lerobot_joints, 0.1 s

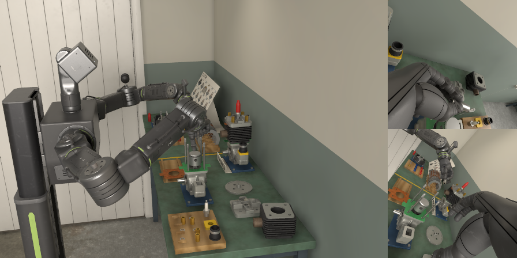R joints 107 75 -82 109 131 -64 -33, 450 -221 311, 12 29 -95, 36 88 31, 56, tips 13 5 105, 20 73 106, 5 73 106, -9 34 55, -18 33 51. L joints 85 59 -74 110 107 -41 83, 517 80 279, -18 -95 -27, -91 5 41, 1, tips 13 -32 104, 20 -42 105, 5 -50 106, -9 -36 47, -18 -35 43. Torso joints 621. Base. Camera 236 -1392 776, 16 93 -34, 98 -18 -2
{"right_j1.pos": 107.0, "right_j2.pos": 75.1, "right_j3.pos": -81.8, "right_j4.pos": 109.1, "right_j5.pos": 131.0, "right_j6.pos": -63.6, "right_j7.pos": -32.5, "right_grip.pos": 69, "right_thumb_x.pos": 12.8, "right_thumb_y.pos": 5.0, "right_thumb_z.pos": 104.8, "right_index_x.pos": 20.3, "right_index_y.pos": 73.2, "right_index_z.pos": 105.7, "right_middle_x.pos": 5.1, "right_middle_y.pos": 73.4, "right_middle_z.pos": 105.6, "right_ring_x.pos": -8.6, "right_ring_y.pos": 34.0, "right_ring_z.pos": 55.4, "right_little_x.pos": -18.2, "right_little_y.pos": 32.6, "right_little_z.pos": 50.5, "left_j1.pos": 85.0, "left_j2.pos": 59.2, "left_j3.pos": -73.5, "left_j4.pos": 110.5, "left_j5.pos": 107.4, "left_j6.pos": -41.0, "left_j7.pos": 83.2, "left_grip.pos": 1, "left_thumb_x.pos": 12.5, "left_thumb_y.pos": -32.2, "left_thumb_z.pos": 104.2, "left_index_x.pos": 19.7, "left_index_y.pos": -41.9, "left_index_z.pos": 104.5, "left_middle_x.pos": 5.3, "left_middle_y.pos": -50.0, "left_middle_z.pos": 105.5, "left_ring_x.pos": -8.9, "left_ring_y.pos": -35.9, "left_ring_z.pos": 47.2, "left_little_x.pos": -18.5, "left_little_y.pos": -35.4, "left_little_z.pos": 43.0, "t1.pos": 621.1, "forward.pos": 0.0, "left.pos": 0.0, "turn_left.pos": 0.0}

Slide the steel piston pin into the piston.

{"right_j1.pos": 107.0, "right_j2.pos": 75.0, "right_j3.pos": -81.9, "right_j4.pos": 109.0, "right_j5.pos": 130.9, "right_j6.pos": -63.5, "right_j7.pos": -32.5, "right_grip.pos": 69, "right_thumb_x.pos": 12.8, "right_thumb_y.pos": 4.7, "right_thumb_z.pos": 104.8, "right_index_x.pos": 20.2, "right_index_y.pos": 73.0, "right_index_z.pos": 105.7, "right_middle_x.pos": 5.1, "right_middle_y.pos": 72.8, "right_middle_z.pos": 105.6, "right_ring_x.pos": -8.7, "right_ring_y.pos": 34.0, "right_ring_z.pos": 55.4, "right_little_x.pos": -17.9, "right_little_y.pos": 32.5, "right_little_z.pos": 50.5, "left_j1.pos": 76.0, "left_j2.pos": 65.4, "left_j3.pos": -76.8, "left_j4.pos": 120.7, "left_j5.pos": 100.1, "left_j6.pos": -20.8, "left_j7.pos": 89.9, "left_grip.pos": 0, "left_thumb_x.pos": 11.9, "left_thumb_y.pos": -41.8, "left_thumb_z.pos": 100.0, "left_index_x.pos": 19.2, "left_index_y.pos": -41.7, "left_index_z.pos": 105.1, "left_middle_x.pos": 5.0, "left_middle_y.pos": -40.8, "left_middle_z.pos": 101.5, "left_ring_x.pos": -9.1, "left_ring_y.pos": -36.0, "left_ring_z.pos": 46.9, "left_little_x.pos": -18.1, "left_little_y.pos": -35.5, "left_little_z.pos": 43.1, "t1.pos": 621.2, "forward.pos": 0.0, "left.pos": 0.0, "turn_left.pos": 0.0}
